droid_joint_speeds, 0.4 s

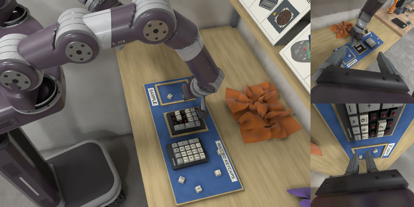R joints 20 69 -2 84 -136 -43 46, 527 -245 928, 9 47 -88, -98 20 0, 24. L joints -32 8 25 130 142 43 14, 368 -111 1161, 41 -74 -53, -87 -49 1, 94. Torso joints 831. Base. Camera 126 -725 1678, 29 54 -79, 88 -47 0

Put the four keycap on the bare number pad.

[-0.46, 0.45, -0.22, -0.77, -0.25, -0.28, 0.66, 0.74, -0.01, 0.00, 0.00, 0.00, 0.01, 0.00, -0.01, 0.00, 0.000, 0.000, 0.000, 0.000]
